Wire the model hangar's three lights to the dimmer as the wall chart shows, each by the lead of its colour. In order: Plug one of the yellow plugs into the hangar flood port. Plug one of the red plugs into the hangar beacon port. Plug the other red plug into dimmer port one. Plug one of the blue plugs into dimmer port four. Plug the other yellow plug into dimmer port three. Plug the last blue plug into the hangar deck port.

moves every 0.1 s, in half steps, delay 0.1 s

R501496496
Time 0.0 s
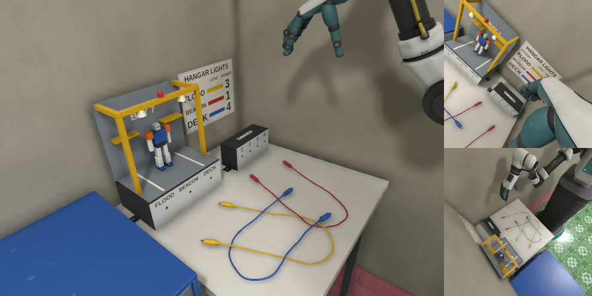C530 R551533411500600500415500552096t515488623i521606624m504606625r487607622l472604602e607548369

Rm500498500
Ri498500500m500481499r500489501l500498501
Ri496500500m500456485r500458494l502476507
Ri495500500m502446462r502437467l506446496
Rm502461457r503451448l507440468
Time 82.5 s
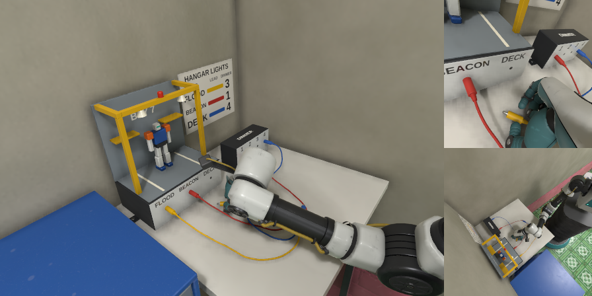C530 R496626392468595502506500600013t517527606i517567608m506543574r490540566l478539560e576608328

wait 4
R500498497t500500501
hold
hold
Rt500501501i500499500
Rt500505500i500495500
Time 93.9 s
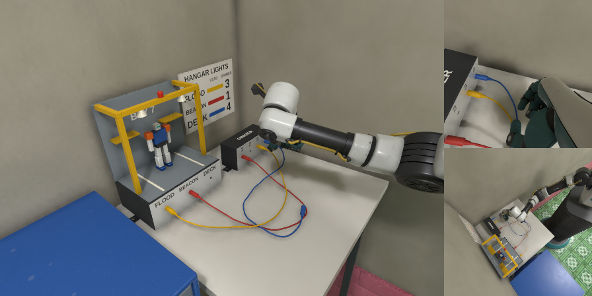C530 R537607428470594517580515558008t518531606i518563608m506543574r490540566l479539559e593576356

Re493468482
Re492466484
Re492464484
Re492462484
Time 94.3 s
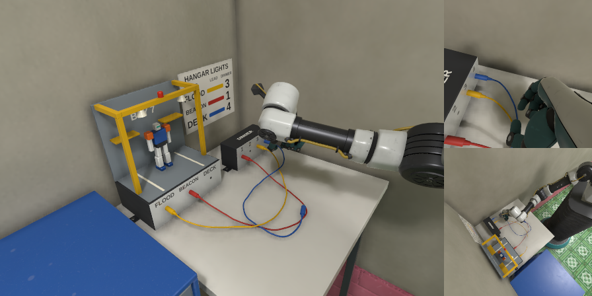C530 R537607428471594517580515558008t518531606i518563608m506543574r490540566l479539559e592570352

R500496497e492462484
Re491462486
Re489462487
Re488462489
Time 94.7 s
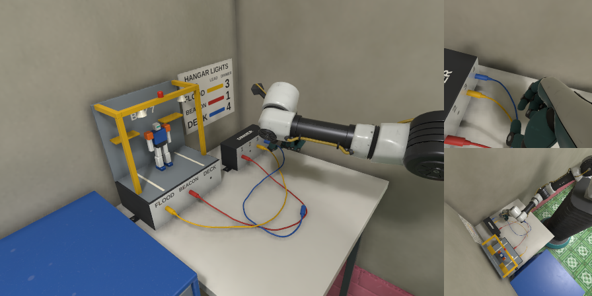C530 R537607428470594517580515558008t518531606i518563608m506543574r490540566l479539559e590563349

Re492470491
R501496496e495478494
Re497486498
R501494498
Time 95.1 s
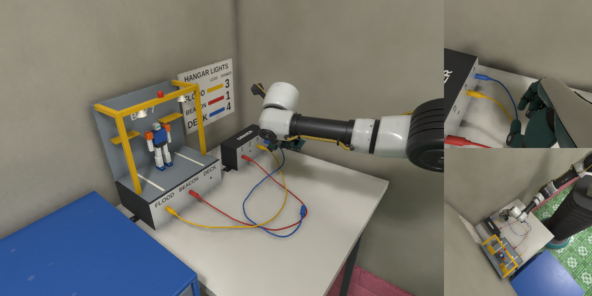C530 R537607428471594517580515558008t518531606i518563608m506543574r490540566l479539559e588557347

hold
hold
hold
hold
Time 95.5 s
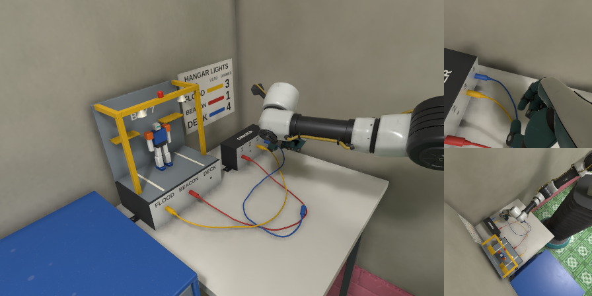C530 R537607428471594517580515558008t518531606i518563608m506543574r490540566l479539559e588556347

hold
R504498478499504502500
R505502456498510503500
R508508429496516505500
R507510409497520508500
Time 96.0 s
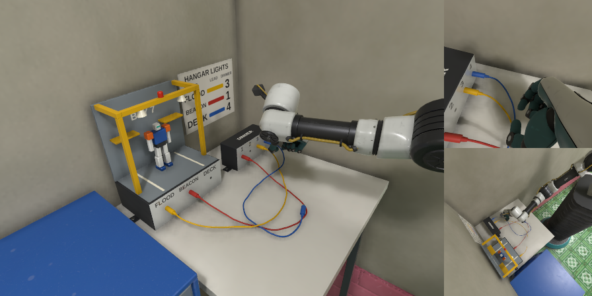C530 R538607426470594518581515556008t518531606i518563608m506543574r490540566l479539559e590558345

R513516391496526509500
R515518382496530509500
R517522376496532509500
R514520376496532509500
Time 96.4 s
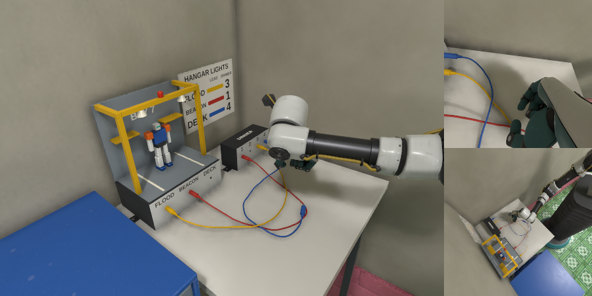C530 R540611406468593521589521541008t518531606i518563608m506543574r490540566l479539559e598564337

R514520386496528509500
R511516404497524508500
R508514424498520506500
R505508446498514506500
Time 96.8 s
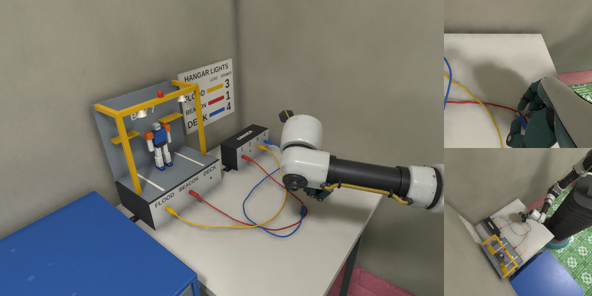C530 R544615384467591525593528523008t518531606i518563608m506543574r490540566l479539559e603570324

R502504470498508503500
hold
hold
hold
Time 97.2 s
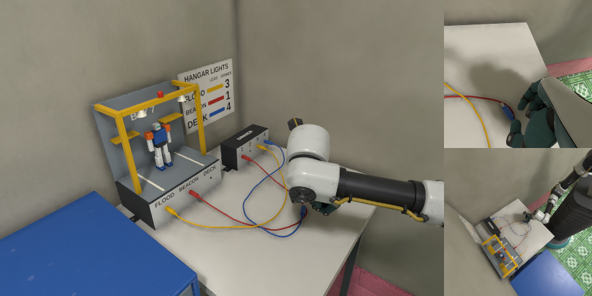C530 R545616377466590526594530516008t518531606i518563608m506543574r490540566l479539559e604572319

hold
hold
R499500502502506494500
R499504504503512490500t500503499i501497499m500500499r500500499
R498510506502518484500t500501500i500499500m500501500r500501500
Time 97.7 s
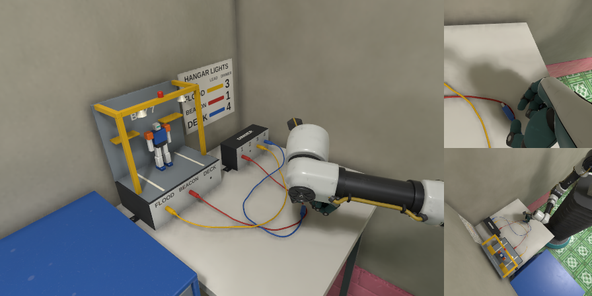C530 R545617378468591527594529515008t518531606i518563608m506543574r490540566l479539559e603572319

R497514508503522480500t500503499i500497499
R496518509501524476500t500500501i499500500m500500501r500500501
R496518509501526476500
R497518508499522477500i500501500
